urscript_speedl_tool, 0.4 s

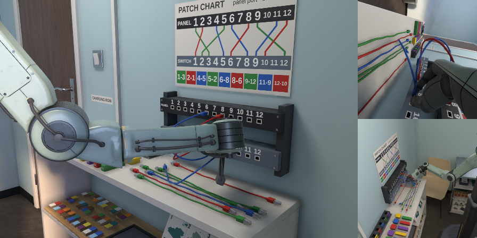R 129 286 891, 54 45 71, -77 -7 63, 1, tips 19 41 149, 22 70 151, 9 53 78, -14 51 69. Base. Camera 411, 0 20 98, 100 0 0

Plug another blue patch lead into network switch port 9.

speedl(in_tool([-0.003, -0.002, 0.008, -0.02, 0.05, 0.10]), a=5)
rq_move(255)
set_thumb([0.000, 0.000, 0.000])
set_index([0.000, 0.000, 0.000])
set_middle([0.000, 0.000, 0.000])
set_ring([0.000, 0.000, 0.000])
set_base([0.000, 0.000, 0.000])
